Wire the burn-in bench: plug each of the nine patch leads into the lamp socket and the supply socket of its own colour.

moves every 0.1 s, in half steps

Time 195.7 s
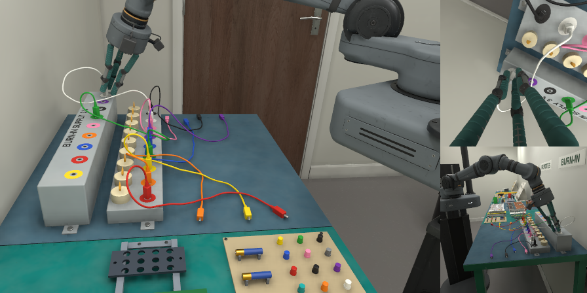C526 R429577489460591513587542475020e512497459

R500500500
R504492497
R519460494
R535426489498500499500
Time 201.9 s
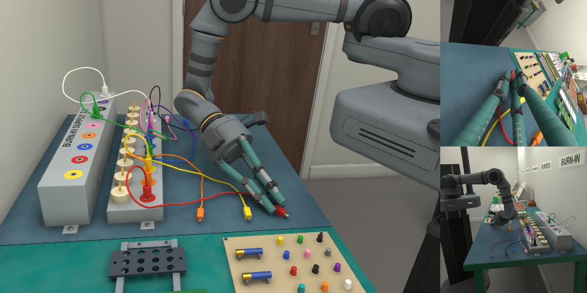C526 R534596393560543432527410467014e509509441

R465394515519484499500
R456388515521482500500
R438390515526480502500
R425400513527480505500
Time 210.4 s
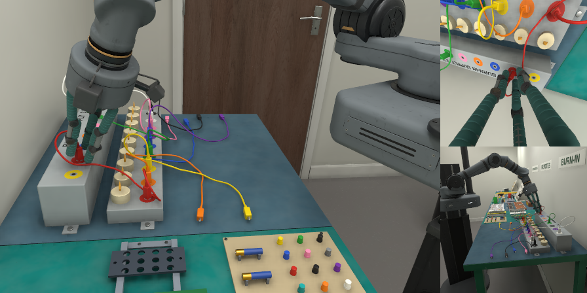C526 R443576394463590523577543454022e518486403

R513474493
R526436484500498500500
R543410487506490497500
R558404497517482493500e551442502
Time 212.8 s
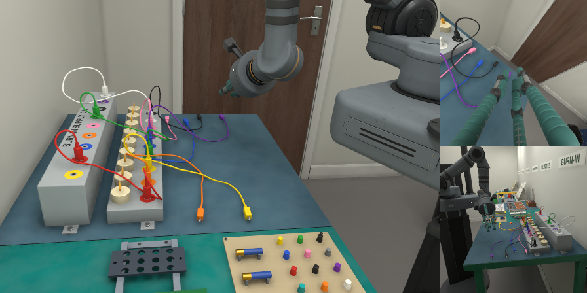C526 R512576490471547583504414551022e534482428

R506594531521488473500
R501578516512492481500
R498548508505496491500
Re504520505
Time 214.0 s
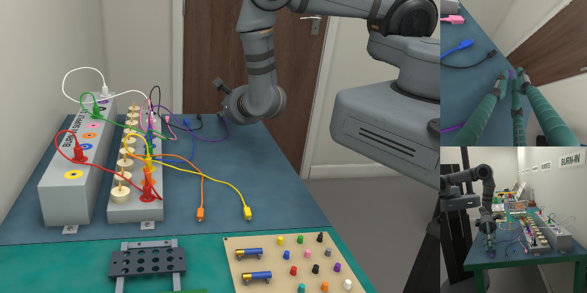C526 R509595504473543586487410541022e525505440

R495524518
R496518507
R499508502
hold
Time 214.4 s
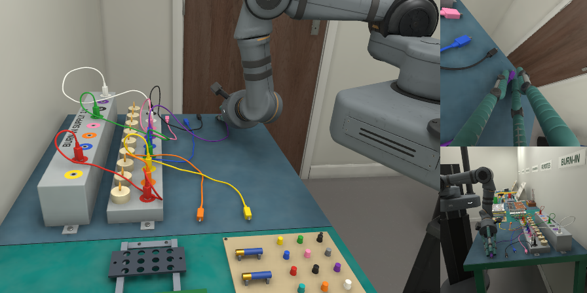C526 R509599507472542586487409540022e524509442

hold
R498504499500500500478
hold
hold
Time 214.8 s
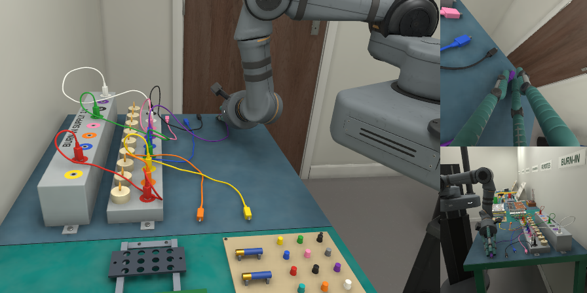C526 R509599507472542587487409540018e524509442

R498504499
hold
hold
hold
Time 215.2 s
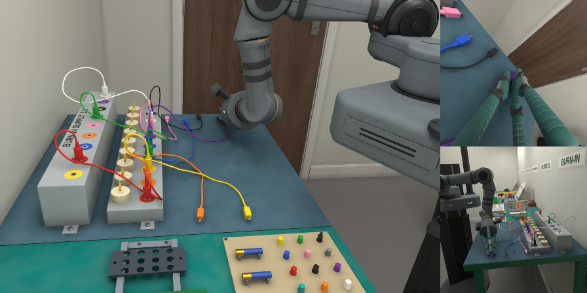C526 R509599507472542586487409540014e524510442

hold
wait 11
R500464491491506504500
R500424482483512511500
R495396475473520517500
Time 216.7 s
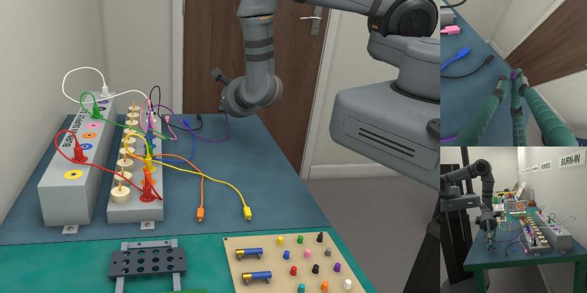C526 R509589504475548584494413548014e526498442

R486388470466526525500e567342501
R470392466462532530500
R457400466458536532500
R437414465457540534500
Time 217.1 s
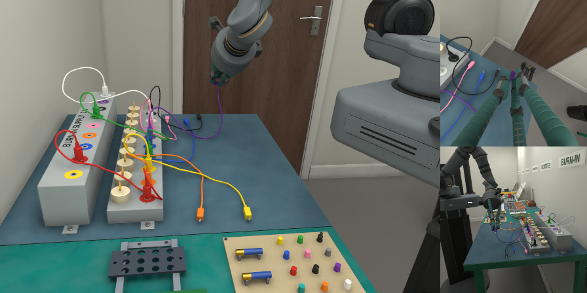C526 R501567497481566573526432568014e540468443

R425430463457540534500
R415448464457540534500
R411462467457540534500
R409474470459542535500
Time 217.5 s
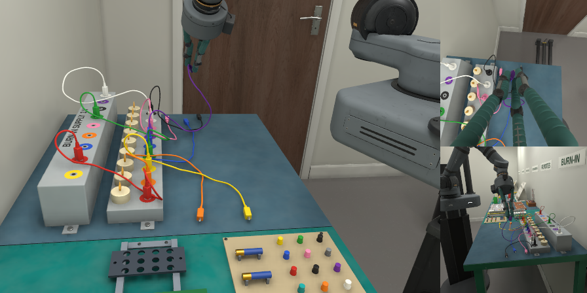C526 R483556490483582555561465571014e542458444

R408486472459542535500
R408494474458542532500e468524517
R407500476456540531500
R407504476456540531500
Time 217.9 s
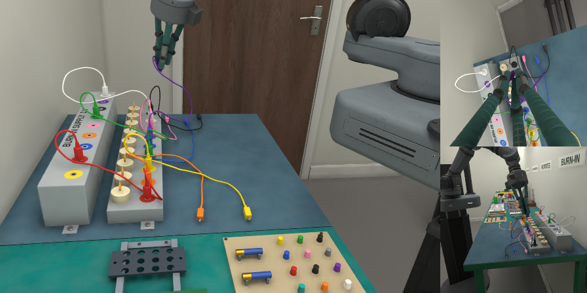C526 R466555485478590537583498555014e534463447

R405508475457542529500
R402514471456542529500
R401522473454540528500
R405536475456536527500
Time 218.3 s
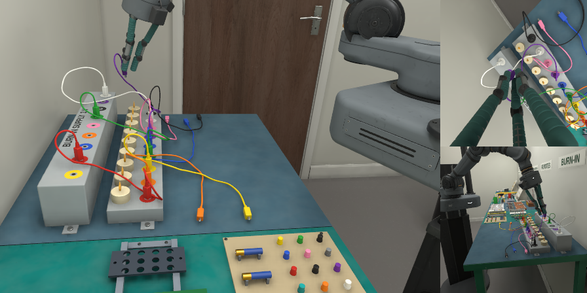C526 R442558479466593512593532519014e523472452

R413548477461532522500
R439554483472524515500
R466554491485514508500
R488536496
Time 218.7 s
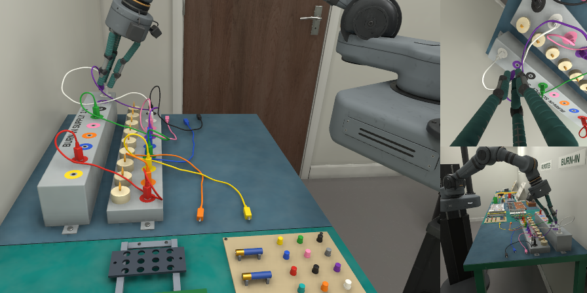C526 R431569476458591502591542499014e515485456

R500514500499502502500
hold
hold
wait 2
R503502499
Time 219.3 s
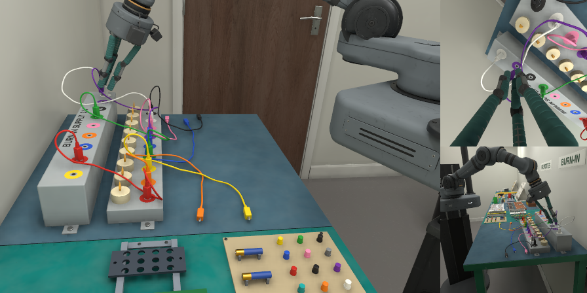C526 R431570476458591502591542499014e515485456

hold
hold
hold
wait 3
R500512500
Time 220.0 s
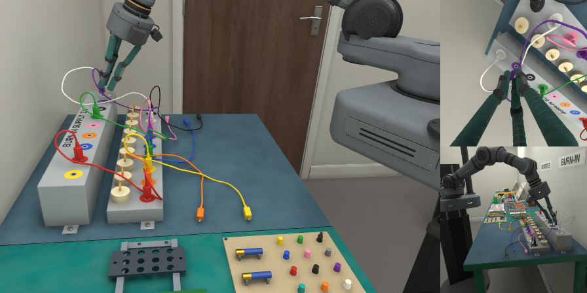C526 R431570476458591502591542499014e515485456

R501522498
R501524498497500501500
R500518500
R502520501
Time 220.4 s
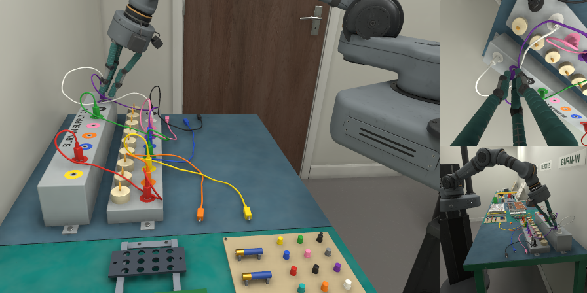C526 R431574476457590501590543498014e515487457

R500524500
R500528500501500498500
R500532500
R500530500
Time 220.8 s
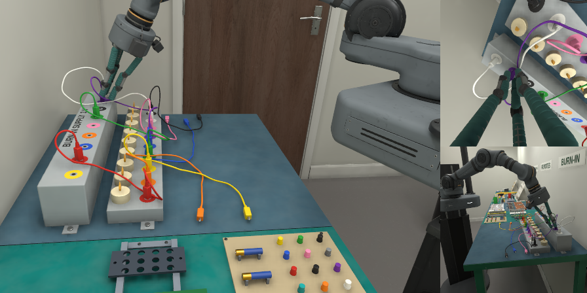C526 R431576476456590502590544499014e515488457

hold
hold
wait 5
R500512500
R500502500
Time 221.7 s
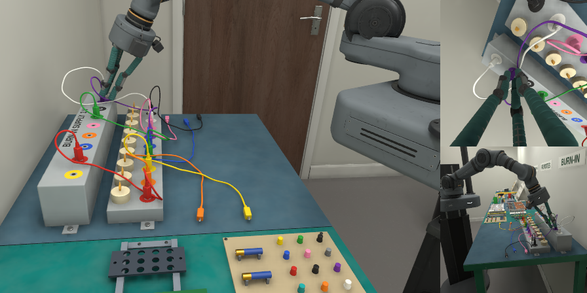C526 R431576476457590501590543498014e515488457

R500500500
hold
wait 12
R501500498500500500510
R501500498500500500507
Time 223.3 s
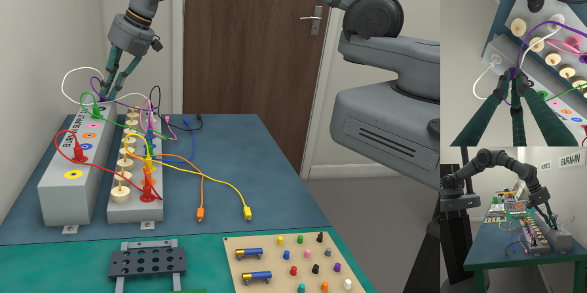C526 R431576476457590501590543498014e515488457

hold
hold
hold
hold
R499498502
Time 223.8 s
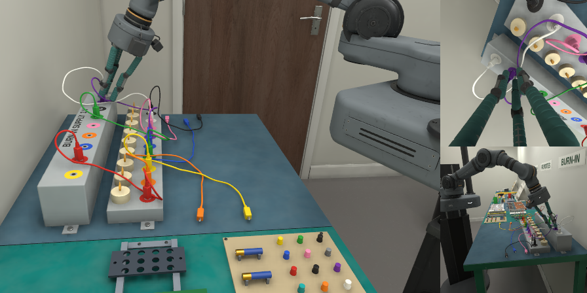C526 R431576476458591501591542498021e515488457

hold
R511480501
R528446499
R545414496495502497500
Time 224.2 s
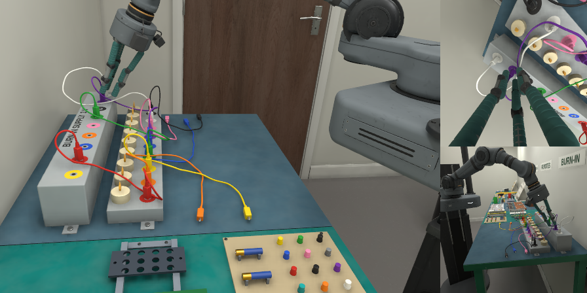C526 R434571476457590502590543498021e518483457

R557400490485508494500
R571416472474514489500
R588444445465520484500
R598468425460524481500
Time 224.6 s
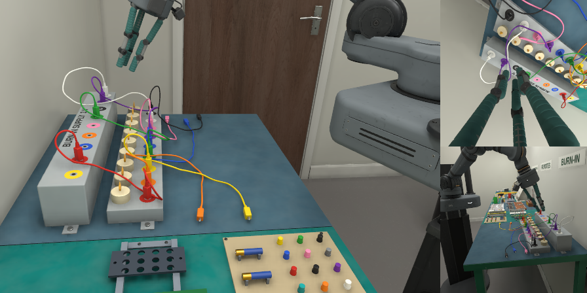C526 R449554470463592491592535483021e529470457

R603482416456528477500
R602490414453530473500
R600494413451530469500
R598496414451530465500
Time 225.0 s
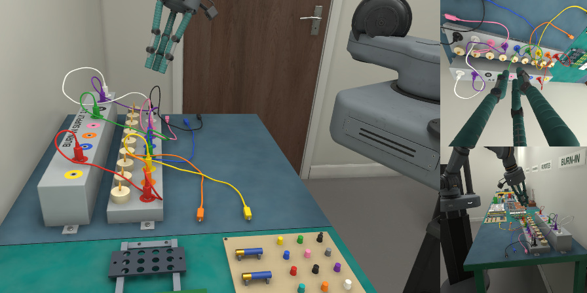C526 R470551452474591468589509455021e541462456

R598498414453530461500
R595502414454530458500
R592508415455530456500
R591518417456528454500
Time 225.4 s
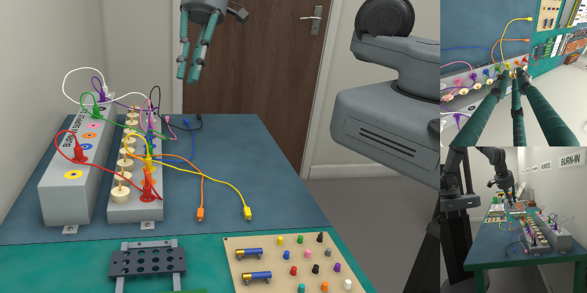C526 R490551434488582443573468439021e545459457

R589530416457526453500
R586546419460524452500
R580562422464520452500
R569578430466518453500
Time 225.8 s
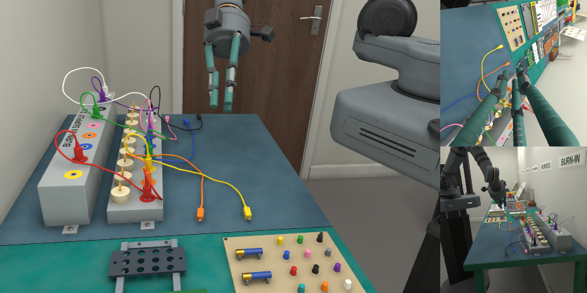C526 R509560417501564423544431443021e540465460

R555592439471516456500
R541602452476512460500
R529606461480510465500
R517596473485508472500
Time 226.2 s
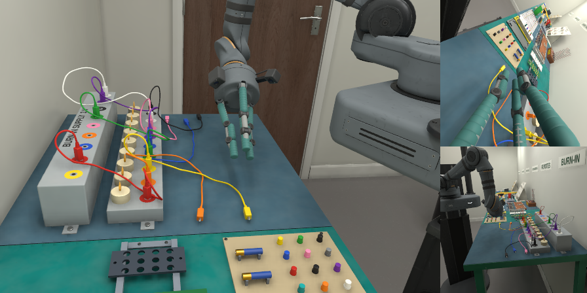C526 R518581405510546412515411456021e523490466

R508576484491504482500
R503550490496502491500
R502524496
hold
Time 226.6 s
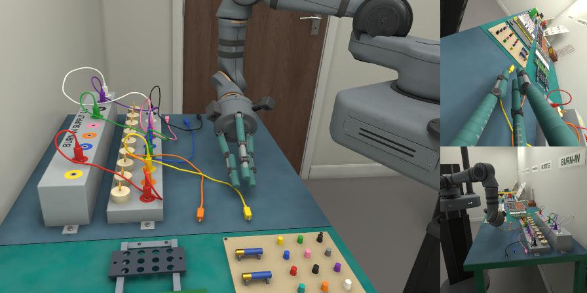C526 R519593403512539409506408461021e518505467

hold
hold
hold
hold
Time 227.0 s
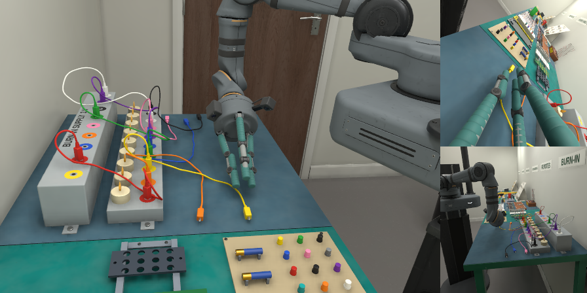C526 R519593403512540409506408460021e518505467

R498498499
hold
hold
hold
R503504472503500499500
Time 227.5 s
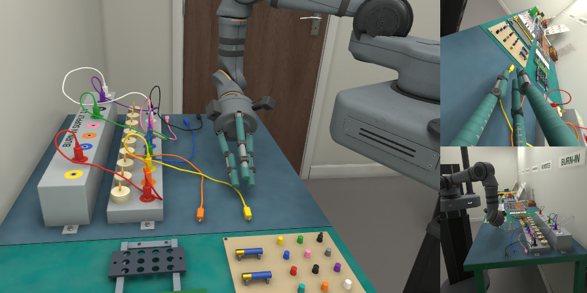C526 R519593403512540409506409460021e518504466

R504510446505500498500
R507516440
R505520455503502499500
R505524473
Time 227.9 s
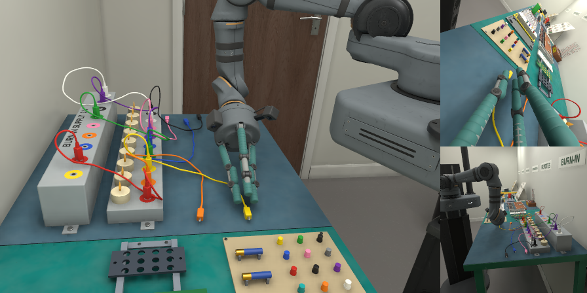C526 R520596392512543410505410458021e514505457

R503524486
R498514495
hold
hold
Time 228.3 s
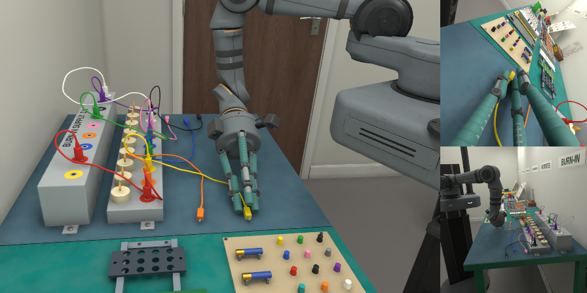C526 R521599390512543410505410458021e513508456

R498504499500500500479
R498506499
hold
hold
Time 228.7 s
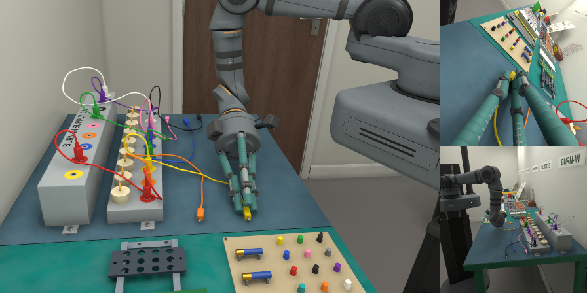C526 R520599390512542410505409458015e513509456

hold
hold
hold
hold
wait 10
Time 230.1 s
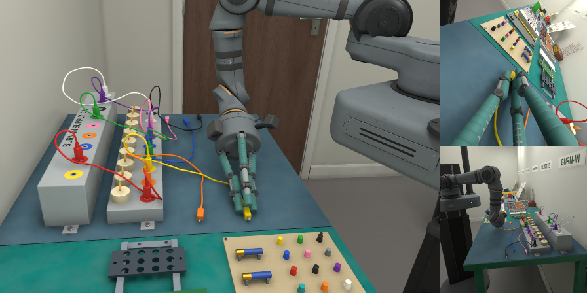C526 R520599390512542410505409458014e513509456

R496462507509492500500
R490420515521484500500
R480390517530476500500
R472382515534470500500
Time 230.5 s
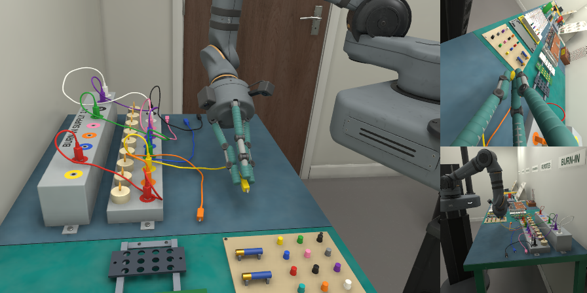C526 R517582393522557421512418444014e516488450

R453384512539466503500
R438392506539464507500
R420408498541464513500
R405426491542464520500
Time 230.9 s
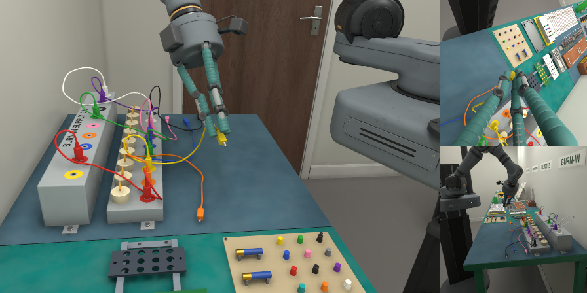C526 R502560394533579449534439428014e524466434

R398450483541464526500
R396468479539466529500
R398484475539468534500
R400496475538470540500
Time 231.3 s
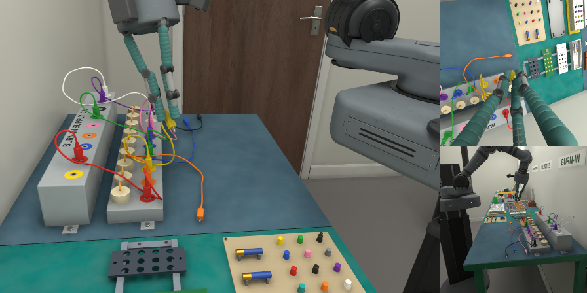C526 R481554390523596481562471427014e519465417

R403504474536472544500
R406508477533474545500
R406514477533476545500
R407522478532476546500
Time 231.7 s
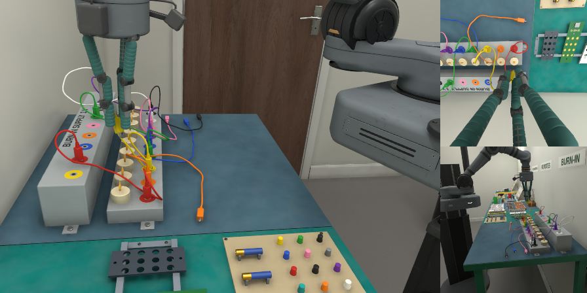C526 R461557385493600507578510438014e518466402

R409534479530478545500
R420544480528480542500
R440554484521486534500
R464554490511490522500
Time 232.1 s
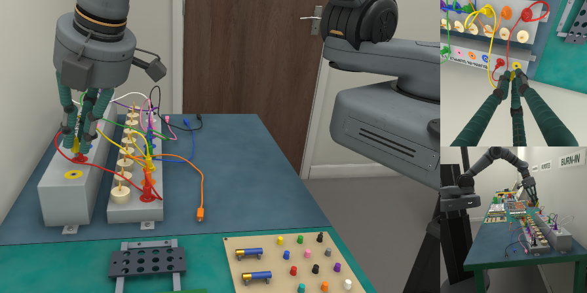C526 R446567381467592522579540453014e517471392

R483536498
hold
hold
R500500500502500501500
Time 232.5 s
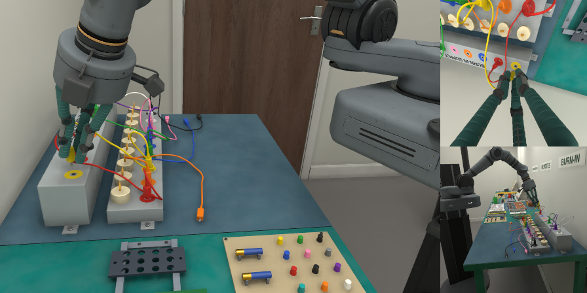C526 R445570381464591522578542454014e516474391

R500500500
hold
hold
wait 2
R500510500
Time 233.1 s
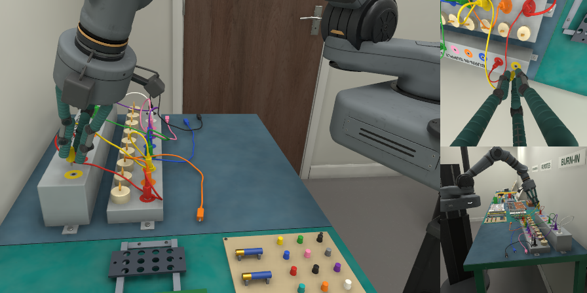C526 R445570381464590522578543454014e516474390

R501522503
R501524503
R499520502
R500520500
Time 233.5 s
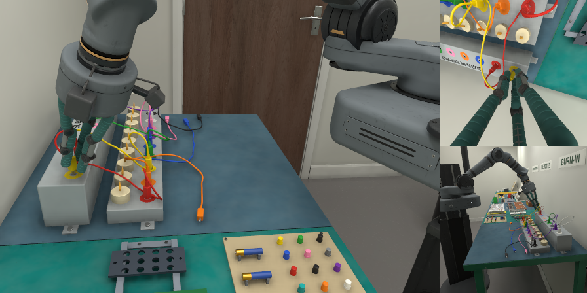C526 R445575381464590522578543454014e515476390

R500520500
R500522500
R500526500
hold
